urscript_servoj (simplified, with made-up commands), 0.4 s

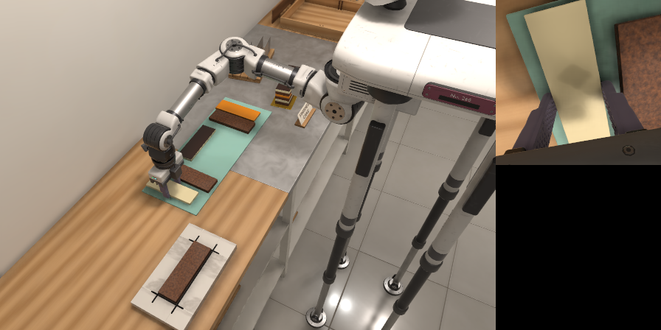R joints 6 99 -101 96 -82 78 88, 645 351 23, 0 0 -100, 1 -100 0, 50. Torso joints 665. Base. Camera 46 905 984, 33 -58 -74, -88 -47 -2
servoj([0.0998, 1.7282, -1.7637, 1.6685, -1.4334, 1.3649, 1.5331])
rq_move(139)
set_torso([0.665])
set_base([0.000, 0.000, 0.0000])

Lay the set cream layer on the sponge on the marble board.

servoj([0.1018, 1.7349, -1.7567, 1.6686, -1.4263, 1.3715, 1.5304])
rq_move(141)
